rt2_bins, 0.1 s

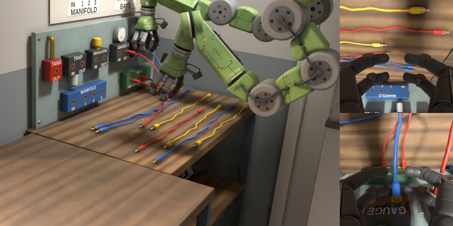R 701 -159 181, 0 0 -100, 3 100 0, 24, tips 19 -20 131, 18 20 131, -18 20 131, -18 -20 131. L 433 201 138, 31 0 -95, 0 100 0, 23, tips 19 19 131, 18 -19 131, -18 -20 131, -18 20 131. Base. Camera -218 1524 589, 40 -86 -32, -89 -45 9

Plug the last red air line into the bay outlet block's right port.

0 125 128 134 128 128 127 210 128 128 128 128 128 128 128 128 128 128 128 128 128 128 128 128 128 128 209 128 128 128 128 128 128 128 128 128 128 128 128 128 128 128
